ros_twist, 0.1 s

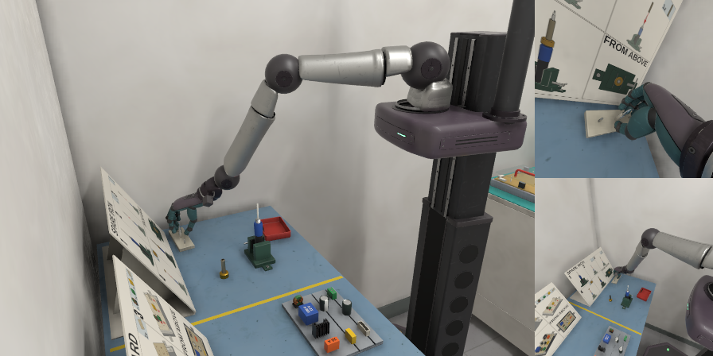R 711 -210 40, 21 -7 -97, 92 -31 23, 22, tips 15 28 124, 21 66 125, 4 65 125, -13 66 122, -28 68 109. Base. Camera 660 913 660, -19 -90 -38, -98 21 -3

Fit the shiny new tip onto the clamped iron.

twist: {linear: {x: 0.000, y: 0.000, z: 0.000}, angular: {x: 0.00, y: 0.00, z: 0.00}}
gripper: {position: 0.017}
thumb: {thumb_x: 0.000, thumb_y: 0.054, thumb_z: -0.004}
index: {index_x: 0.000, index_y: -0.054, index_z: 0.004}
middle: {middle_x: 0.000, middle_y: -0.043, middle_z: 0.001}
ring: {ring_x: 0.000, ring_y: -0.051, ring_z: 0.000}
little: {little_x: 0.000, little_y: -0.052, little_z: 0.000}
cmd_vel: {linear: {x: 0.000, y: 0.000}, angular: {z: 0.00}}
